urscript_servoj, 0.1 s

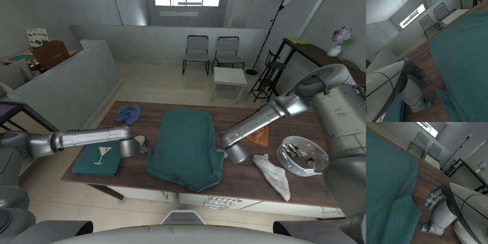R joints 83 46 -125 117 -154 68 -38, 488 -256 939, 0 0 -100, 93 -37 0, 40, tips 14 23 134, 25 78 136, 6 79 135, -11 79 131. L joints 44 60 -73 116 -158 65 -95, 509 235 938, 0 0 -100, -100 -6 0, 34, tips 14 -25 134, 25 -76 135, 7 -76 135, -11 -77 131. Torso joints 928. Base. Head 0 49. Camera 135 1 1623, 66 0 -75, 0 -100 0
servoj([1.4429, 0.8086, -2.1901, 2.0459, -2.6840, 1.1906, -0.6679]) # right
rq_move(157) # right
set_thumb([0.014, 0.023, 0.134]) # right
set_index([0.025, 0.078, 0.136]) # right
set_middle([0.006, 0.079, 0.135]) # right
set_ring([-0.011, 0.079, 0.131]) # right
servoj([0.7701, 1.0553, -1.2803, 2.0232, -2.7640, 1.1350, -1.6566]) # left
rq_move(171) # left
set_thumb([0.014, -0.025, 0.134]) # left
set_index([0.025, -0.076, 0.135]) # left
set_middle([0.007, -0.076, 0.135]) # left
set_ring([-0.011, -0.077, 0.131]) # left
set_torso([0.928])
set_base([0.000, 0.000, 0.0000])
set_head([0.0008, 0.8490])

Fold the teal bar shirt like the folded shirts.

servoj([1.4801, 0.8304, -2.1914, 2.0819, -2.6601, 1.1937, -0.6772]) # right
set_thumb([0.014, 0.022, 0.134]) # right
set_index([0.025, 0.079, 0.136]) # right
servoj([0.7902, 1.0770, -1.2695, 2.0558, -2.7306, 1.1547, -1.6637]) # left
set_thumb([0.014, -0.026, 0.134]) # left
set_middle([0.007, -0.077, 0.135]) # left
set_torso([0.911])
set_base([0.000, 0.000, 0.0001])
set_head([0.0018, 0.8486])
